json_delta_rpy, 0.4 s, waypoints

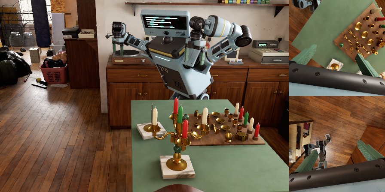R 321 -389 233, 0 0 -100, 0 -100 0, 110. L 279 408 333, 0 0 -100, 0 100 0, 110. Base. Camera 1349 1425 702, -54 -75 -38, -82 58 1

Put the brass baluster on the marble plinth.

{"right": {"position": {"x": -1.3, "y": 1.5, "z": 0.1}, "rotation": {"roll": 0.0, "pitch": -0.1, "yaw": 0.0}}, "left": {"position": {"x": -1.2, "y": 1.0, "z": 0.0}}, "base": {"forward": 60.1, "left": -27.4, "turn_left": 2.8}}
